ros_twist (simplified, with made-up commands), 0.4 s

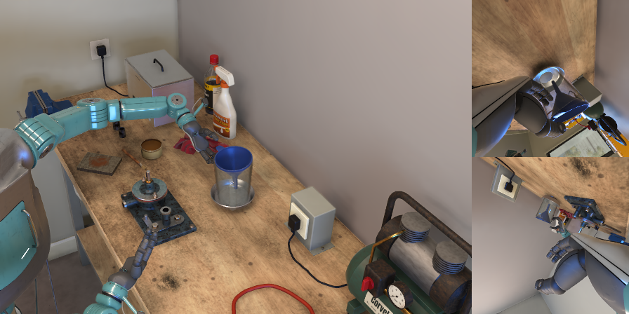R 482 145 222, 22 48 85, -28 86 -42, 50, tips 15 14 124, 21 79 125, 4 79 125. L 423 643 165, 87 -44 24, -20 15 97, 52, tips 15 -14 124, 19 -82 126, 4 -79 125. Camera 1099 -719 1269, -33 73 -60, 91 42 2

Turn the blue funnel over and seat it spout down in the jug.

right_twist: {linear: {x: 0.000, y: 0.000, z: 0.000}, angular: {x: 0.00, y: 0.00, z: 0.00}}
right_gripper: {position: 0.050}
right_thumb: {thumb_x: 0.000, thumb_y: 0.000, thumb_z: 0.000}
right_index: {index_x: 0.000, index_y: 0.000, index_z: 0.000}
right_middle: {middle_x: 0.000, middle_y: 0.000, middle_z: 0.000}
left_twist: {linear: {x: -0.100, y: 0.052, z: 0.053}, angular: {x: 0.00, y: 0.00, z: 0.00}}
left_gripper: {position: 0.050}
left_thumb: {thumb_x: 0.000, thumb_y: 0.000, thumb_z: 0.000}
left_index: {index_x: 0.000, index_y: 0.000, index_z: 0.000}
left_middle: {middle_x: 0.000, middle_y: 0.000, middle_z: 0.000}
